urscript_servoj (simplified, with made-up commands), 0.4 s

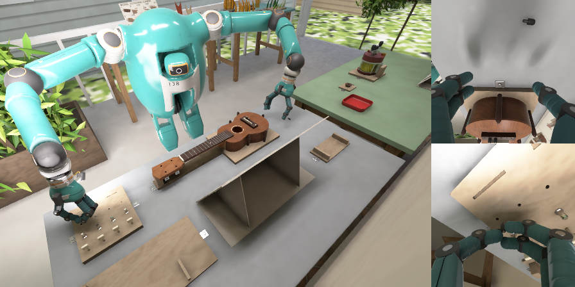R joints 53 83 -59 80 80 -60 -46, 501 -553 38, 24 -14 -96, 50 86 0, 0, tips 0 -9 129, 12 10 130, -12 4 128. L joints 63 84 -68 100 -75 62 27, 433 341 58, 2 -30 -95, 100 5 0, 89, tips 0 54 145, 12 -53 147, -12 -53 147. Torso joints 477. Base. Camera 1004 -347 646, -63 37 -68, 54 84 -3
right: servoj([0.9313, 1.4475, -1.0347, 1.3937, 1.4027, -1.0428, -0.7997])
right: rq_move(255)
right: set_thumb([0.000, -0.009, 0.129])
right: set_index([0.012, 0.010, 0.130])
right: set_middle([-0.012, 0.004, 0.128])
left: servoj([1.0941, 1.4725, -1.1922, 1.7509, -1.3041, 1.0799, 0.4766])
left: rq_move(74)
left: set_thumb([0.000, 0.054, 0.145])
left: set_index([0.012, -0.053, 0.147])
left: set_middle([-0.012, -0.053, 0.147])
set_torso([0.477])
set_base([0.000, 0.000, 0.0000])

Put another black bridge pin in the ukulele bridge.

right: servoj([1.0346, 1.4486, -1.0661, 1.6755, 1.2904, -1.1898, -0.4263])
right: set_thumb([0.000, -0.006, 0.127])
right: set_index([0.012, 0.005, 0.128])
left: servoj([1.0911, 1.4662, -1.1955, 1.7452, -1.3052, 1.0798, 0.4753])
set_torso([0.478])
